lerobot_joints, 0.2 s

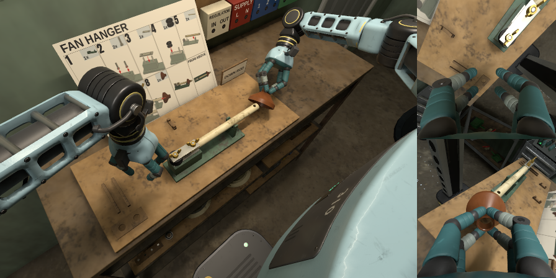R joints 62 61 -79 62 132 -96 -53, 432 -329 97, -31 73 -60, 74 59 32, 0, tips 20 -7 129, 19 7 129, -19 7 130, -19 -8 130. L joints 101 43 -105 116 -86 80 -72, 411 126 158, 0 0 -100, -81 -59 0, 30, tips 19 23 131, 19 -23 131, -19 -23 131, -19 23 131. Torso joints 760. Base. Camera 161 178 625, 39 -38 -84, -65 -76 5
{"right_j1.pos": 62.0, "right_j2.pos": 61.3, "right_j3.pos": -79.0, "right_j4.pos": 62.0, "right_j5.pos": 132.2, "right_j6.pos": -96.0, "right_j7.pos": -52.6, "right_grip.pos": 0, "right_thumb_x.pos": 19.8, "right_thumb_y.pos": -7.4, "right_thumb_z.pos": 129.4, "right_index_x.pos": 18.6, "right_index_y.pos": 6.9, "right_index_z.pos": 129.2, "right_middle_x.pos": -18.6, "right_middle_y.pos": 7.0, "right_middle_z.pos": 129.7, "right_ring_x.pos": -18.6, "right_ring_y.pos": -8.5, "right_ring_z.pos": 129.7, "left_j1.pos": 100.7, "left_j2.pos": 42.9, "left_j3.pos": -105.0, "left_j4.pos": 116.0, "left_j5.pos": -86.3, "left_j6.pos": 79.6, "left_j7.pos": -72.3, "left_grip.pos": 27, "left_thumb_x.pos": 18.9, "left_thumb_y.pos": 23.1, "left_thumb_z.pos": 130.9, "left_index_x.pos": 18.6, "left_index_y.pos": -23.4, "left_index_z.pos": 131.2, "left_middle_x.pos": -18.6, "left_middle_y.pos": -22.8, "left_middle_z.pos": 130.7, "left_ring_x.pos": -18.6, "left_ring_y.pos": 22.8, "left_ring_z.pos": 130.8, "t1.pos": 759.8, "forward.pos": 0.0, "left.pos": 0.0, "turn_left.pos": 0.0}

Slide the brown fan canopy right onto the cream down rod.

{"right_j1.pos": 53.4, "right_j2.pos": 59.2, "right_j3.pos": -76.7, "right_j4.pos": 52.2, "right_j5.pos": 147.7, "right_j6.pos": -99.8, "right_j7.pos": -49.1, "right_grip.pos": 0, "right_thumb_x.pos": 18.7, "right_thumb_y.pos": -3.1, "right_thumb_z.pos": 127.4, "right_index_x.pos": 18.6, "right_index_y.pos": -0.5, "right_index_z.pos": 125.7, "right_middle_x.pos": -18.6, "right_middle_y.pos": -1.5, "right_middle_z.pos": 125.7, "right_ring_x.pos": -18.6, "right_ring_y.pos": 0.0, "right_ring_z.pos": 125.6, "left_j1.pos": 100.7, "left_j2.pos": 42.9, "left_j3.pos": -105.0, "left_j4.pos": 116.0, "left_j5.pos": -86.3, "left_j6.pos": 79.6, "left_j7.pos": -72.3, "left_grip.pos": 27, "left_thumb_x.pos": 18.9, "left_thumb_y.pos": 23.1, "left_thumb_z.pos": 130.9, "left_index_x.pos": 18.6, "left_index_y.pos": -23.6, "left_index_z.pos": 130.7, "left_middle_x.pos": -18.6, "left_middle_y.pos": -23.4, "left_middle_z.pos": 130.4, "left_ring_x.pos": -18.6, "left_ring_y.pos": 23.2, "left_ring_z.pos": 130.9, "t1.pos": 759.8, "forward.pos": -0.1, "left.pos": 0.1, "turn_left.pos": 0.0}
